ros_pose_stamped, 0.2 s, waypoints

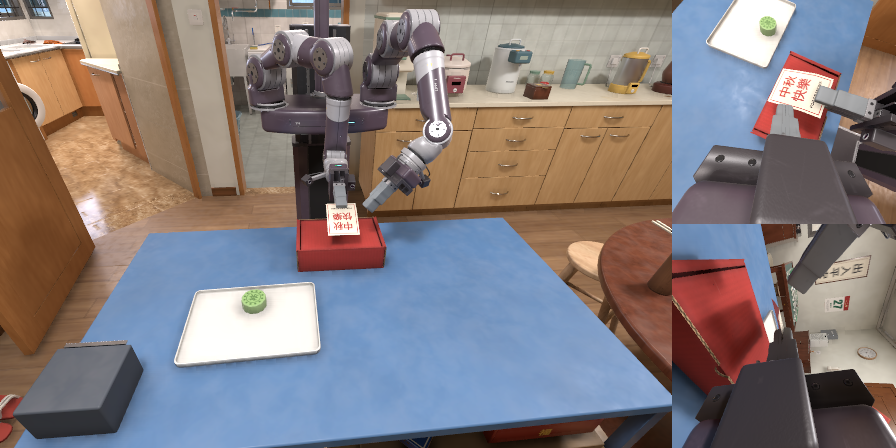R 521 4 133, 98 -3 -17, 17 0 98, 0. L 571 68 160, 18 -69 -70, -97 -24 -2, 0. Base. Camera 1254 -96 566, -83 10 -55, 11 99 1
right_pose: {position: {x: 0.5207, y: 0.0041, z: 0.1335}, orientation: {x: 0.546, y: 0.536, z: 0.446, w: 0.463}}
right_gripper: {position: 0.0004}
left_pose: {position: {x: 0.5706, y: 0.0678, z: 0.1601}, orientation: {x: 0.723, y: -0.573, z: 0.310, w: 0.230}}
left_gripper: {position: 0.0000}
base: {forward: 0.0000, left: 0.0000, turn_left: 0.000}

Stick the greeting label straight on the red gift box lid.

right_pose: {position: {x: 0.5229, y: 0.0041, z: 0.1322}, orientation: {x: 0.548, y: 0.538, z: 0.445, w: 0.462}}
right_gripper: {position: 0.0026}
left_pose: {position: {x: 0.5728, y: 0.0680, z: 0.1586}, orientation: {x: 0.724, y: -0.572, z: 0.309, w: 0.231}}
left_gripper: {position: 0.0044}
base: {forward: -0.0171, left: 0.0000, turn_left: 0.000}
